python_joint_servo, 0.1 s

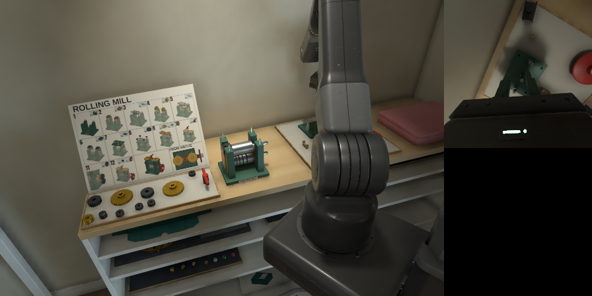R joints 51 51 76 -2 41 37, 381 -519 114, 10 -17 -98, -99 -6 -9, 30. Torso joints 478. Camera -110 457 629, 63 -55 -55, -70 -71 -9
arm.servo_j([0.899, 0.887, 1.333, -0.042, 0.721, 0.654])
arm.gripper.move(0.030)
torso.move(0.478)

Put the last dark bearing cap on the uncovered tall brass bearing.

arm.servo_j([0.965, 0.979, 1.190, -0.082, 0.743, 0.752])
